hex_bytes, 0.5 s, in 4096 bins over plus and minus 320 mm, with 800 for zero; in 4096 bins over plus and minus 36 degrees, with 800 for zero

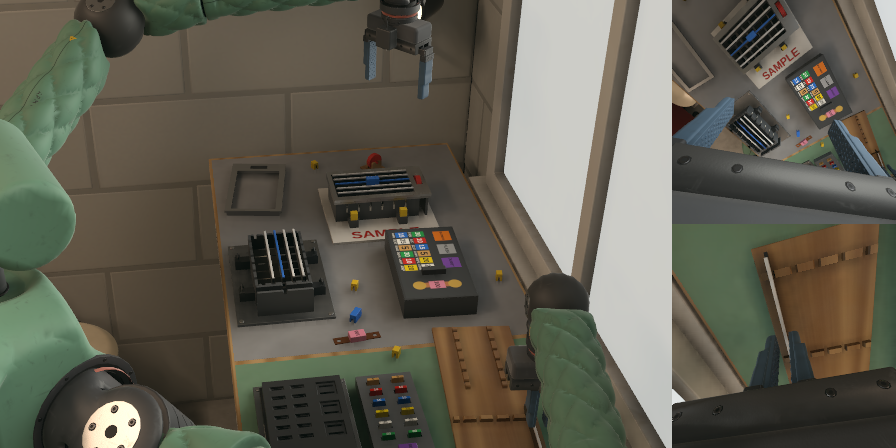R 311 1068 1151, 0 100 0, -100 0 -5, 13. L 115 786 1716, 0 100 0, 75 0 -66, 110. Base. Camera 1127, 0 54 84, 100 -1 0

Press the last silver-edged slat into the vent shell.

7F88087FE800800800E1B800800800800800800000800800800
